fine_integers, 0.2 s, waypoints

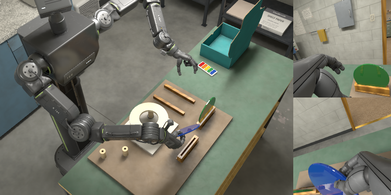R 646 78 1030, -11 87 -49, 80 -21 -56, 0, tips 13 31 104, 18 44 105, 5 43 105, -9 35 47, -18 35 43. L 477 370 1074, 48 -29 -83, -78 -58 -25, 61, tips 13 -2 105, 20 -76 105, 6 -76 105, -8 -34 55, -18 -33 50. Base. Camera 992 -566 2205, -40 48 -78, 78 62 -2
64640,7830,103032,-18460,-10224,-4538,0,1319,3110,10415,1794,4442,10464,543,4296,10469,-871,3542,4704,-1826,3476,4263,47653,36985,107370,26136,-14320,9105,6132,1278,-239,10456,2030,-7638,10540,582,-7624,10491,-831,-3430,5487,-1798,-3301,4990,0,0,0

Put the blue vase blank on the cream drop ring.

63932,7500,103257,-17991,-8078,-4175,32,1756,6368,8611,1600,2894,9666,337,2788,9565,-875,3601,4706,-1790,3477,4253,47635,36964,107378,26140,-14323,9104,6123,1283,-224,10494,2007,-7669,10532,579,-7642,10493,-832,-3426,5424,-1778,-3304,4995,-1,-2,-1
